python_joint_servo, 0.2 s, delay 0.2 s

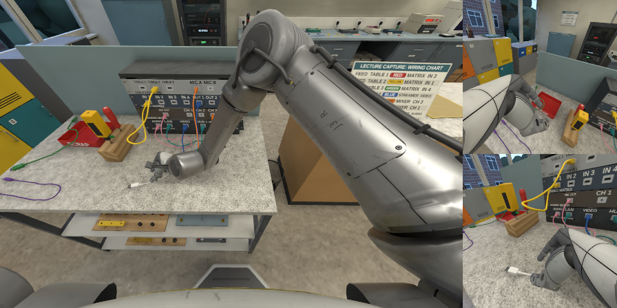R joints 115 2 -131 99 -8 -36 -151, 473 307 916, -18 64 -74, 96 26 0, 17, tips 15 27 134, 16 74 135, 7 47 80, -11 43 71. L joints 140 136 -112 86 -81 70 -145, 437 676 1239, 45 -45 -77, -70 -71 1, 15, tips 15 -29 134, 17 -73 135, 7 -47 80, -11 -43 71. Torso joints 714. Base. Head 0 48. Camera 133 5 1411, 67 0 -74, 0 -100 0
right.servo_j([2.011, 0.036, -2.286, 1.723, -0.147, -0.626, -2.633])
right.gripper.move(0.017)
right.move_thumb(0.015, 0.027, 0.134)
right.move_index(0.016, 0.074, 0.135)
right.move_middle(0.007, 0.047, 0.080)
right.move_ring(-0.011, 0.043, 0.071)
left.servo_j([2.444, 2.379, -1.961, 1.499, -1.413, 1.216, -2.538])
left.gripper.move(0.015)
left.move_thumb(0.015, -0.029, 0.134)
left.move_index(0.017, -0.073, 0.135)
left.move_middle(0.007, -0.047, 0.080)
left.move_ring(-0.011, -0.043, 0.071)
torso.move(0.714)
base.move(0.000, 0.000, 0.000)
head.move(0.001, 0.836)

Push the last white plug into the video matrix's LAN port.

right.servo_j([1.981, -0.013, -2.265, 1.669, -0.136, -0.645, -2.618])
right.move_thumb(0.014, 0.027, 0.134)
left.servo_j([2.445, 2.379, -1.963, 1.497, -1.412, 1.216, -2.541])
left.move_thumb(0.015, -0.028, 0.134)
left.move_index(0.017, -0.072, 0.135)
left.move_middle(0.007, -0.047, 0.081)
left.move_ring(-0.011, -0.043, 0.070)
head.move(0.001, 0.833)
